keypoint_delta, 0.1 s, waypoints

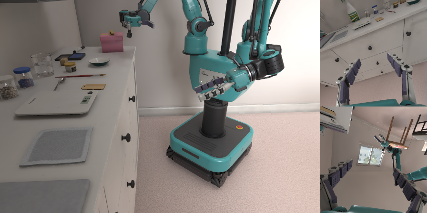R -90 147 1119, 45 10 -89, 89 3 45, 116. L 143 317 694, -91 41 -4, 2 13 99, 82. Camera 561, 0 47 88, 100 1 0

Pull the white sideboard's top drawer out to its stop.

R501500500499500500499501500 L418537482505511491508517504
